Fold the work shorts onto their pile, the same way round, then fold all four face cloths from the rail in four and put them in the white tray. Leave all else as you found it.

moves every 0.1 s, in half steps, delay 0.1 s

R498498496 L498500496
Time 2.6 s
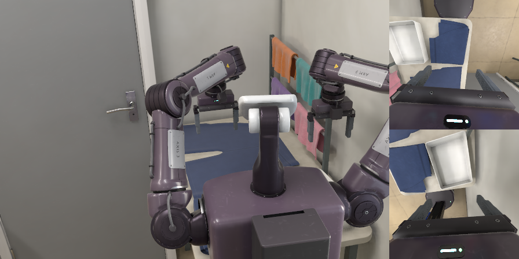C528 R591677561500600500599500512110e622608491 L504671574500600500401500488110e474610503

B500503500
B500509500
B501518500
B501528500
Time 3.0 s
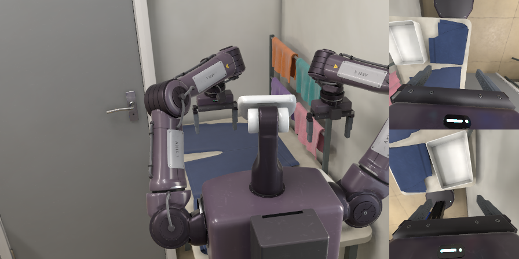C528 R589677561499600500599501512110e618608491 L502671573499600500401499488110e470610503

B502537500
B502544500
B502550500
B502556500
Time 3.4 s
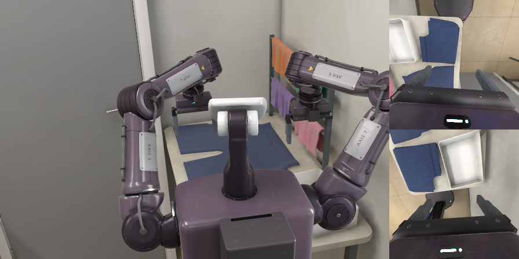C528 R568677560500600500599500512110e599608489 L481671572500600500401500488110e451610502

B503561500
B503564500
B503566500
B503567500
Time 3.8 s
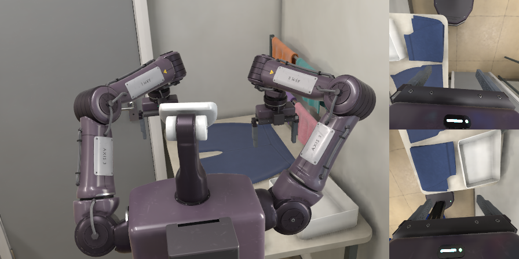C528 R540677557500600500599500512110e571608487 L453671570500600500401500488110e423610500

B503568500
B503567500
B503564500
B502560500
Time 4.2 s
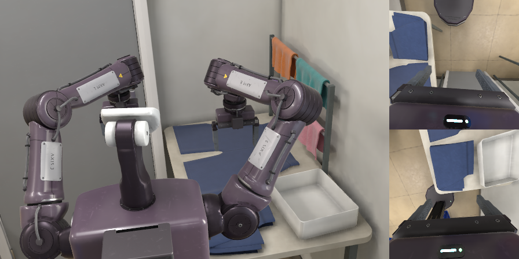C528 R511677555500600500599500512110e542608485 L424671568500600500401500488110e394610497

B502555500
B502548500
B502542500
B502534500
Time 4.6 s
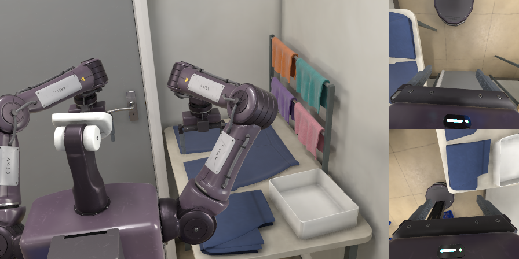C528 R488677553500600500599500512110e520608483 L401671566500600500401500488110e371610496

B501526500
B501517500
B500508500
B502502499
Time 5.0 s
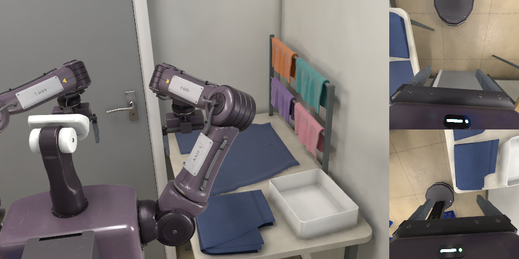C528 R480677553500600500599500512110e511608482 L393671565500600500401500488110e363610495

B506501497
B511503494
B516504491
B521505488
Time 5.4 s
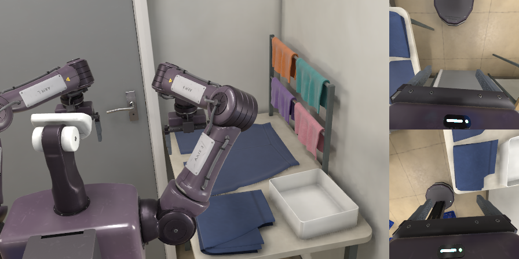C528 R482677556500600500599500510110e510608485 L395671570500600500400500490110e363610500

B526507486
B530508483
B534509481
B538509479
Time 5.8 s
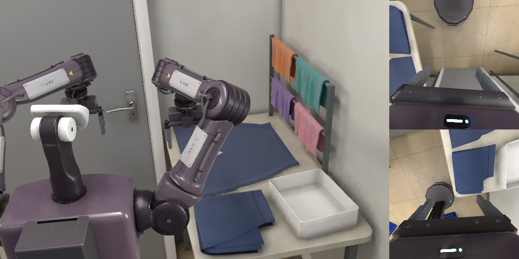C528 R482677565500600500600500505110e508608493 L396671584500600500400500495110e361610516

B542510477
B545511475
B547512474
B549512473
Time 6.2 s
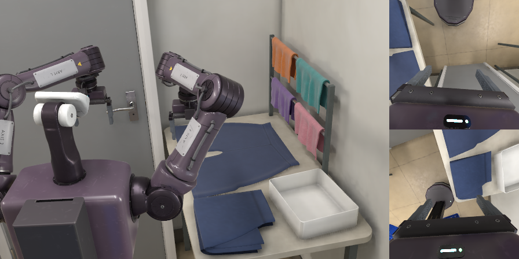C528 R485677580500600500600500497110e505608506 L400671604500600500400500503110e360610539

B551512472
B552512471
B553512471
B553512471
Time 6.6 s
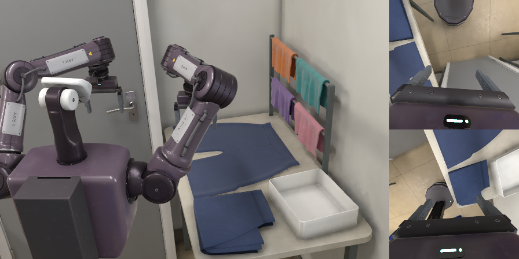C528 R489677596500600500599500489110e503608520 L407671628500600500401500512110e362610566

B552512471
B551512472
B549512473
B548512474
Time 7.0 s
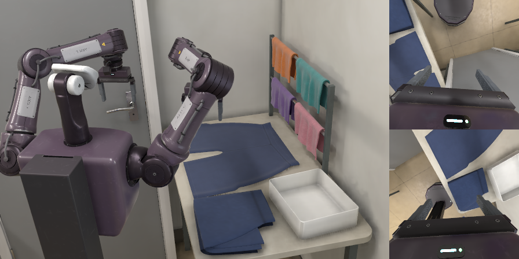C528 R495677611500600500598500480110e502608534 L416671650500600500402500520110e365610593

B545511475
B542510476
B539510478
B536509481
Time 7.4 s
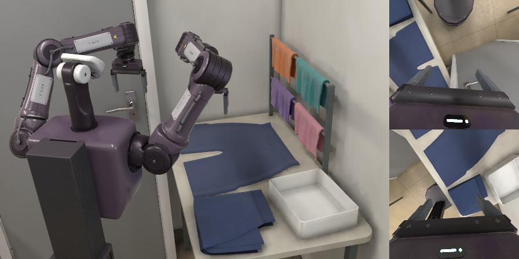C528 R501677624500600500596500473110e502608547 L425671669500600500404500527110e370610615

R496498497 B531508483
B526506485
B522505488
B517505491
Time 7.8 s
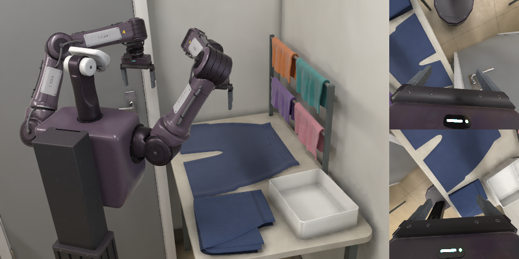C528 R505677632500600500595500468110e503608554 L431671680500600500405500532110e374610629

B512504493
B507502496
hold
hold
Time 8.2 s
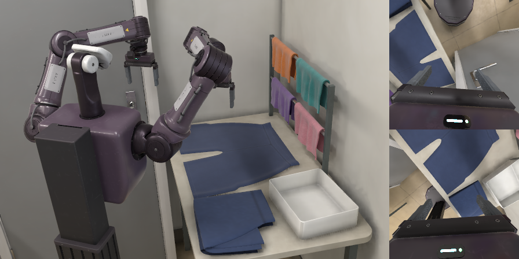C528 R506677634500600500594500467110e503608557 L433671683500600500406500533110e375610633

hold
R497492499 L497494499e508498503
R496480502e500480509 L496482502e508484503
R496464502e499466507 L496466500e505468502
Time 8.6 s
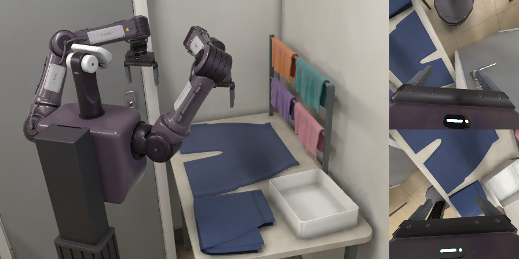C528 R506675634500600500594500467110e502606557 L433669683500600500406500533110e375608633

R496452497e497456506 L496452497e510460497
R495444496e492452506 L495444496e516458492
R498450496e495456507 L495450496e513460495
R499460498e499460507 L496462497e506464503
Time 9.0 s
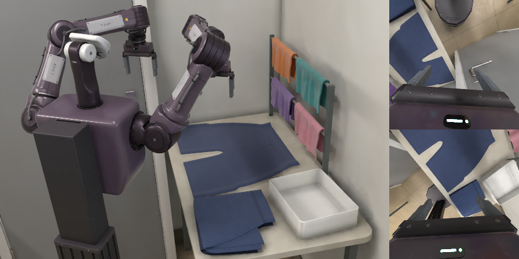C528 R506664633500600500594500467110e501596557 L433658683500600500406500533110e376598632

R497462499e501460506 L497464499e506464503
R496464500e504462507 L497466499e503464505
R496476500e508470507 L497476499e495470512
hold
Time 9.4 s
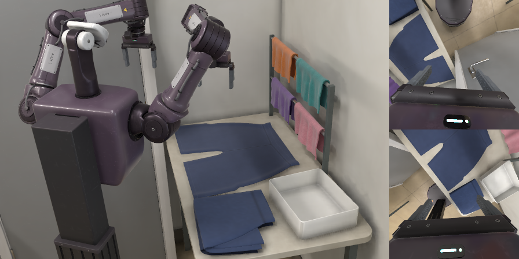C528 R506657634500600500594500467110e502588557 L433651683500600500406500533110e375590633

hold
hold
L496498497
hold
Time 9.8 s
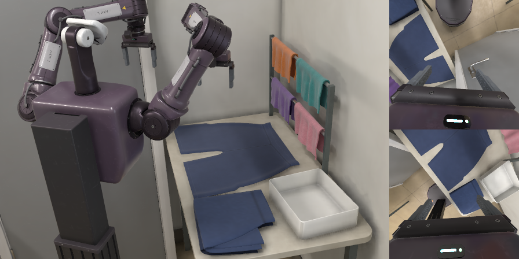C528 R506657634500600500594500467110e503588557 L433651683500600500406500533110e375590633

hold
L496504500500502500500
R496498497 L498512501501508502500
L502522504502514504500
L503532505503520505500
